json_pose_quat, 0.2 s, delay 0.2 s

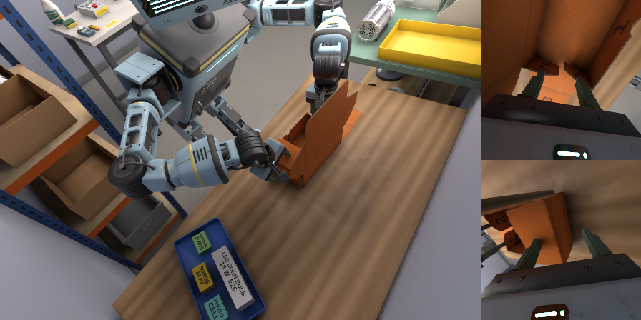R 520 -194 87, 4 44 -90, -7 -90 -44, 81. L 540 54 86, 1 -2 -100, -100 -5 -1, 60. Base. Camera 828 -565 776, -50 38 -78, 77 60 -20
{"right": {"position": [0.520, -0.194, 0.087], "rotation": [0.224, -0.974, 0.038, -0.012], "gripper": 0.081}, "left": {"position": [0.540, 0.054, 0.086], "rotation": [0.003, 0.723, -0.691, 0.008], "gripper": 0.060}, "base": [0.000, 0.000, 0.000]}

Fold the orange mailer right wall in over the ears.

{"right": {"position": [0.524, -0.164, 0.087], "rotation": [0.202, -0.979, 0.038, -0.009], "gripper": 0.054}, "left": {"position": [0.541, 0.056, 0.069], "rotation": [0.005, 0.723, -0.691, 0.002], "gripper": 0.061}}
